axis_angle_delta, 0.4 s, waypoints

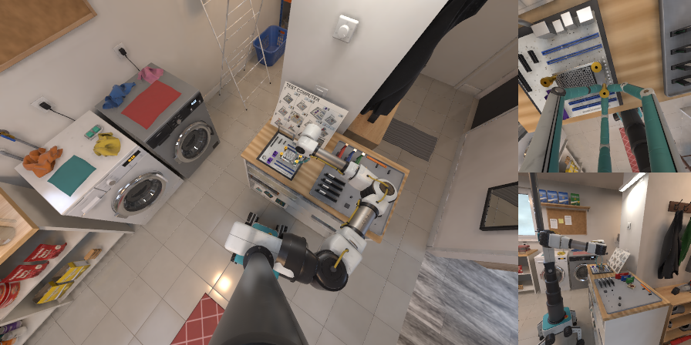R 539 -36 90, -2 1 -100, -86 -51 1, 13, tips 0 -13 199, 10 6 199, -13 8 199. Base. Camera 37 14 1062, 33 14 -93, 37 -93 0

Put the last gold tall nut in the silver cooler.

position: -0.1 0.2 -0.7; rotation: -0.35 -0.94 0.00 0.6; gripper: 0.0; thumb: 0.0 1.1 -0.3; index: -1.6 -0.8 -0.7; middle: 1.8 -1.0 -0.7
base: 0.0 0.0 0.0
